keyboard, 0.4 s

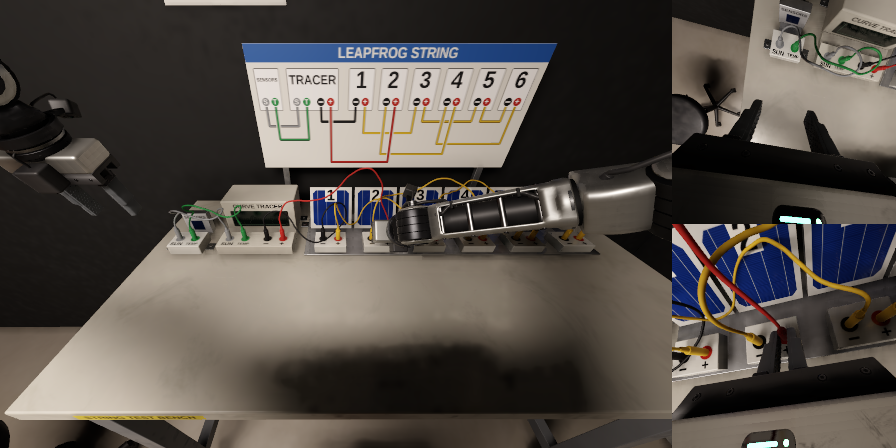R 136 389 469, -1 70 72, 100 0 1, 10. L -390 221 343, 0 96 26, 100 0 0, 59. Base. Head 0 37. Camera 439, 0 60 80, 100 0 0

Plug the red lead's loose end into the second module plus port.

R> r1 w1 x10
